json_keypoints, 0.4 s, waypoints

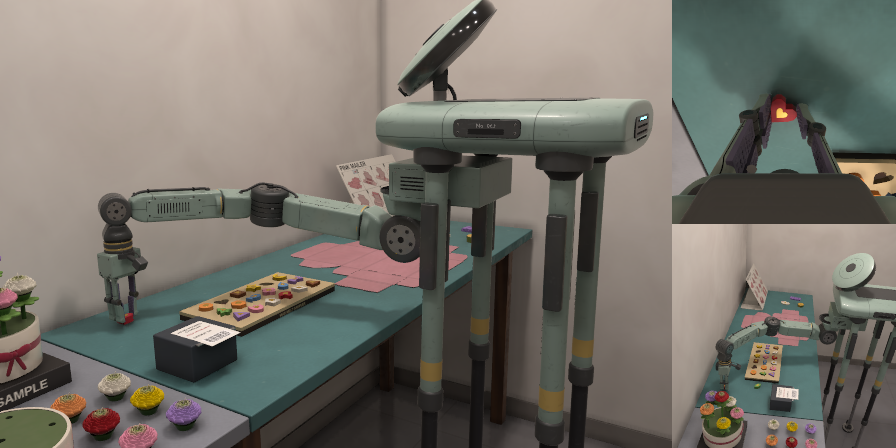R 791 364 833, 0 0 -100, 1 -100 0, 33. Base. Camera -382 1212 1331, 54 -81 -22, -83 -55 -2
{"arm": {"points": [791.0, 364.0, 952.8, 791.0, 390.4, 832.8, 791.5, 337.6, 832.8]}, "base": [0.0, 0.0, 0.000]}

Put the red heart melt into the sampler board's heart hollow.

{"arm": {"points": [769.0, 334.1, 1003.9, 768.9, 357.5, 883.8, 769.3, 309.4, 884.0]}, "base": [0.1, -0.1, 0.000]}
